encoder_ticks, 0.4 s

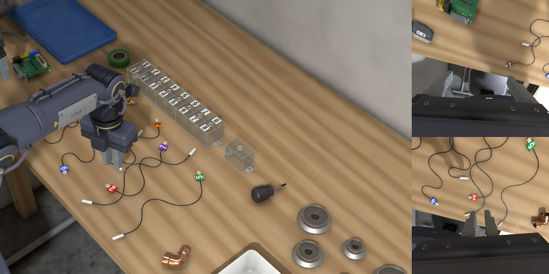R joints 10 8 10 100 -23 73 -5, 406 -292 119, 0 0 -100, 19 -98 0, 16. L joints -31 18 -11 93 -16 77 25, 426 134 150, 0 0 -100, 0 -100 0, 110. Torso joints 372. Camera -227 -1017 1191, 55 41 -72, 61 -79 2
2164,2142,2159,3185,1792,2878,1996,16,1697,2248,1925,3109,1867,2923,2331,110,372

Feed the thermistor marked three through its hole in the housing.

2080,2301,2193,3118,1745,2835,2075,16,1734,2188,1906,3154,1853,2923,2277,110,372
